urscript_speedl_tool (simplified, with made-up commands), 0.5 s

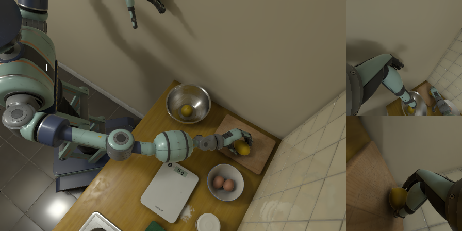R 315 970 324, 70 67 -27, 65 -41 64, 53, tips 15 -1 124, 21 68 126, 4 67 126, -12 66 122. L -83 571 654, 50 63 -59, -80 7 -60, 96, tips 15 12 123, 21 -106 124, 4 -106 125, -13 -107 122. Camera 1026, 0 90 43, 100 0 0

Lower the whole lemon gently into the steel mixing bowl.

right: speedl(in_tool([-0.023, 0.018, -0.067, -0.02, 0.02, 0.12]), a=5)
right: rq_move(186)
right: set_thumb([0.000, 0.042, 0.000])
right: set_index([0.001, -0.024, -0.005])
right: set_middle([0.000, -0.006, -0.003])
right: set_ring([0.000, -0.005, 0.000])
left: speedl(in_tool([0.000, 0.000, 0.000, 0.00, 0.00, 0.00]), a=5)
left: rq_move(0)
left: set_thumb([0.000, 0.000, 0.000])
left: set_index([0.000, 0.000, 0.000])
left: set_middle([0.000, 0.000, 0.000])
left: set_ring([0.000, 0.000, 0.000])
